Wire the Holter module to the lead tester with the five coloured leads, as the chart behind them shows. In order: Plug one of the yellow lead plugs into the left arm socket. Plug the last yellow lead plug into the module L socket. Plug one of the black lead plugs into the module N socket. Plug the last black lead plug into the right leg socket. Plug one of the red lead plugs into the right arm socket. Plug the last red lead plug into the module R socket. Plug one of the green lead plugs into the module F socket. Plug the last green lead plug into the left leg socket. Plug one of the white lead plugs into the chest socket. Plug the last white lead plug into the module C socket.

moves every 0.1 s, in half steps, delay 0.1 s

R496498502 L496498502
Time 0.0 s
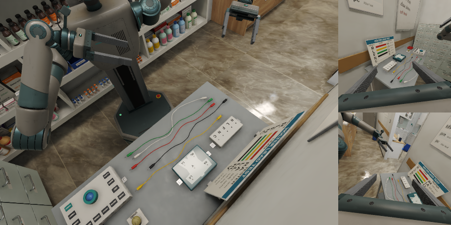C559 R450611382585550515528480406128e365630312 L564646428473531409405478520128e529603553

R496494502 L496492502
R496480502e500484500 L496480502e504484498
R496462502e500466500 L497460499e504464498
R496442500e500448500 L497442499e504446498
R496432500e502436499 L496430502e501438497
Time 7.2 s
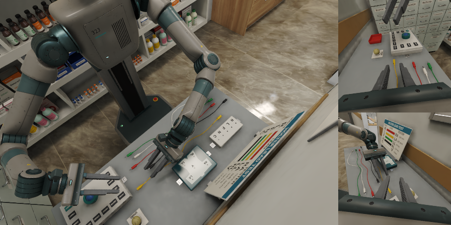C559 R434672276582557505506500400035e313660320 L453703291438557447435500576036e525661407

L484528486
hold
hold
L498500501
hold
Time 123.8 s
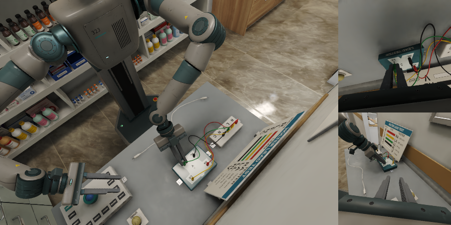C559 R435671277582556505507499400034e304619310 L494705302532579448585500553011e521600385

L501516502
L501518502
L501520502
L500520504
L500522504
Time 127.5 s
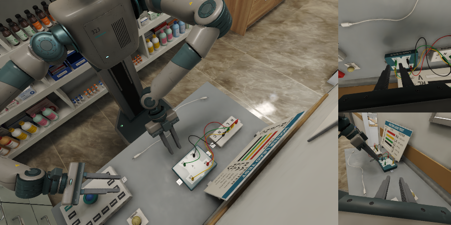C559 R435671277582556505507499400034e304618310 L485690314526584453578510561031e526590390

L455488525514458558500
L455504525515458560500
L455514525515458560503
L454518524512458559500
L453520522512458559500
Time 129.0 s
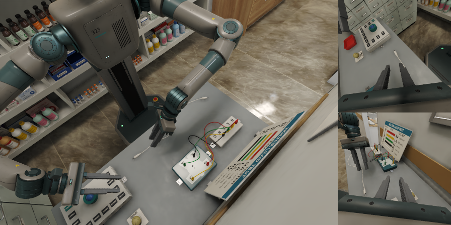C559 R435671277582556505507499400034e304618310 L457696326447577465469520593034e546627413

L460526505509468545500
L461534498507476535500
L462540492505484522500
L467544488
L474536489
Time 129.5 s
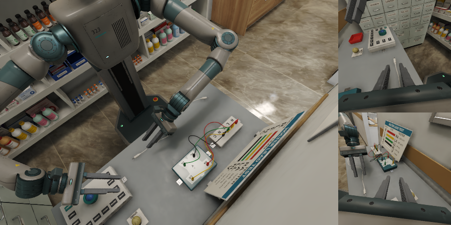C559 R435671277582556505507499400034e304618310 L449702326435562457446502584034e545644420

L483528493499498503500
L491514496
hold
hold
hold
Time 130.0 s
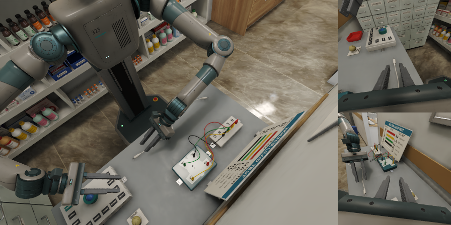C559 R435671277582556505507499400034e304618310 L445708324434560456444500583034e542649419

L488504495500500500495
L476512488500498500488
L459522476e466514464
L451530469
L450532467499498498500
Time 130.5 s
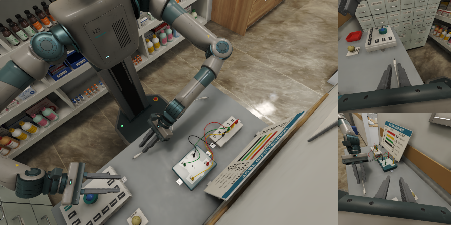C559 R435671277582556505507499400034e304618310 L442710322434560455444500583022e539650416

L456534471
L469528482
L482520491
L492510497
hold
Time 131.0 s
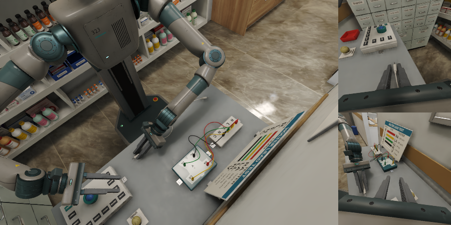C559 R435671276582556505507499400034e304618310 L434716316435561455443500582022e532655410

hold
hold
L499500503500500500478
hold
hold
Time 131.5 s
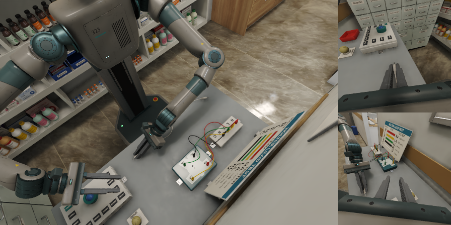C559 R435671277582556505507499400034e304618310 L434717316435561455443500582011e531655409

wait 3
L503490505499502498500
L505476506498504492500
L512450510497510486500
L517428512495516478500
L527418513494524470500
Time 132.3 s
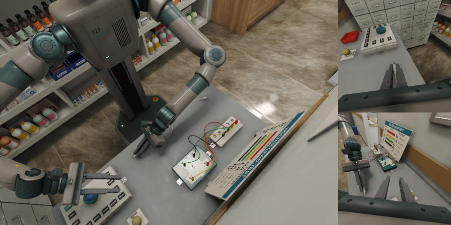C559 R435671276582556505507499400034e304619310 L435712316436563456446504584010e532652408

L539418510492530462500
L555430503492536453500e510376457
L570442496491540446500e500374455
L580452489489542443500
L585456486488542441500
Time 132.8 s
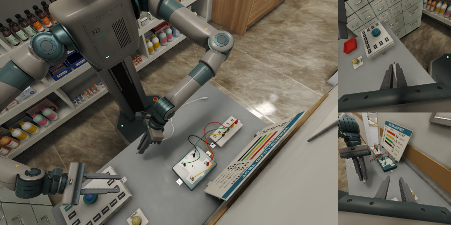C559 R435671277582556505507499400034e304618310 L445698317449578465470522593010e536630402

L587458485487542439500
L588458482489544438500
L589456481488544437500
L589456481489544438500
L589456481487542439500
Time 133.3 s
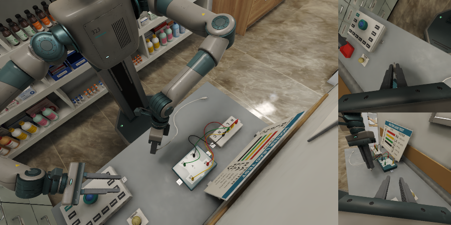C559 R435671277582556505507499400034e304618310 L462690313475592470511534593010e534609396

L591458481489542438500
L592462478487542439500
L593468475489542438500e474434489
L593478475487544439500e474444489
L595486474487544439500
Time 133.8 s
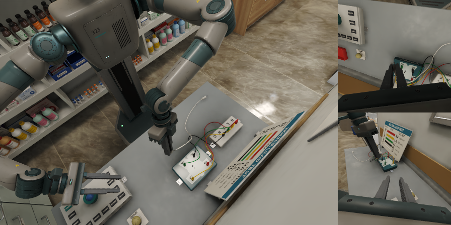C559 R435671277582556505507499400034e304618310 L481683309505594465551527581010e530593394

L593492475487542439500
L591496476488540441500
L580512477490534449500
L565532478491528460500
L546562481494518474500
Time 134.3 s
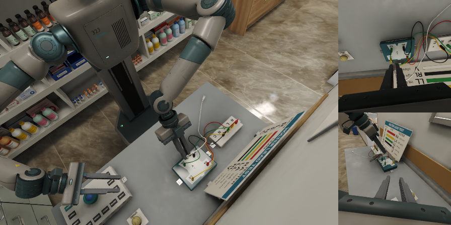C559 R435671277582556505507499400034e304619310 L499683303530583453579506561010e527586393

L530584485496510484500
L518590491
L511580495
L504556498
L502534499
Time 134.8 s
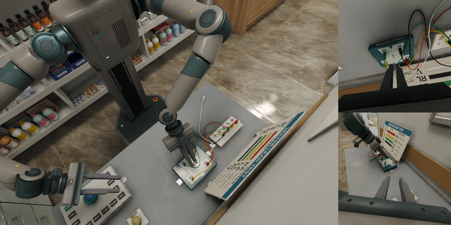C559 R435671276582556505507499400034e304619310 L504699300534579450583499556010e526597390

hold
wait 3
L500498504
hold
hold
hold
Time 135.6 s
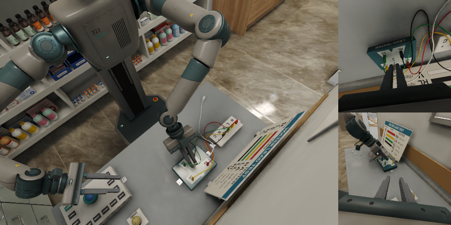C559 R435671277582556505507499400034e304619310 L504702300534579450583500556010e526601389

L501500502
L501504502
L500508500
L498510501
L500512500
L502512499
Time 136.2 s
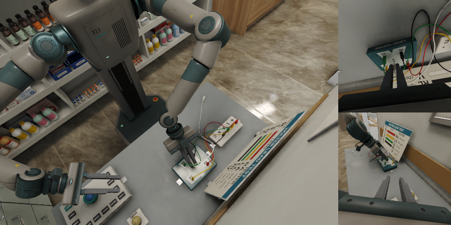C559 R435671277582556505507499400034e304619310 L504704300534579450583499556010e525602389

L505510497
L504510498
L500510500
L501514502
L501516502
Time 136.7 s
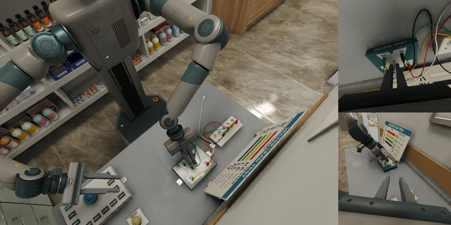C559 R435671277582556505507499400034e304619310 L505706299534579450583499556010e525604388

L501518502
L501518502
L501520502
L501524502
L501528502
